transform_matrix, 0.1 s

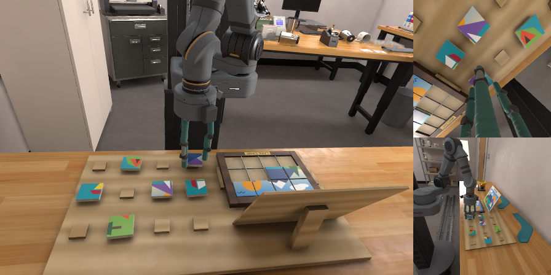R 388 -57 48, 0 0 -100, -8 -100 0, 59. Base. Camera 931 -130 483, -81 16 -56, 14 99 8
matrix: 0.997 -0.078 0.001 0.388 -0.078 -0.997 0.001 -0.057 0.001 -0.001 -1.000 0.048; gripper: 0.059
base: 0.000 0.000 0.000

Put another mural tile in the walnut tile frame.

matrix: 0.985 -0.173 0.001 0.392 -0.173 -0.985 0.001 -0.046 0.001 -0.001 -1.000 0.061; gripper: 0.048
